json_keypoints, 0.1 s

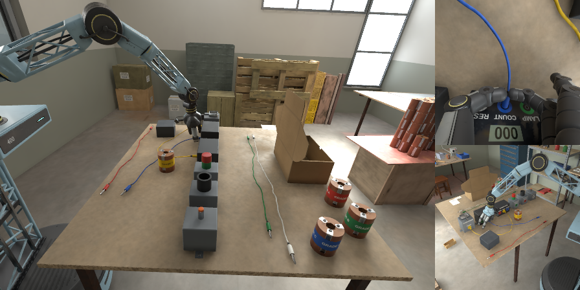R 858 270 815, 15 8 -99, 9 99 9, 1, tips 0 -13 157, 30 95 177, 0 11 160, -30 95 176. Base. Camera 698 -835 1360, 23 86 -46, 97 -24 4
{"arm": {"points": [839.8, 260.9, 933.6, 856.6, 259.8, 814.4, 858.5, 280.8, 816.3], "thumb": [0.0, -13.3, 157.3], "index": [30.3, 94.9, 176.5], "middle": [0.0, 11.2, 160.2], "ring": [-30.3, 95.0, 176.0]}, "base": [0.0, 0.0, 0.000]}

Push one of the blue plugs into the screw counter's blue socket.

{"arm": {"points": [839.3, 260.6, 933.4, 855.8, 260.0, 814.1, 857.5, 279.9, 815.9], "thumb": [0.0, -0.3, 148.3], "index": [30.3, 102.9, 172.5], "middle": [0.0, -11.8, 143.2], "ring": [-30.3, 102.0, 172.0]}}
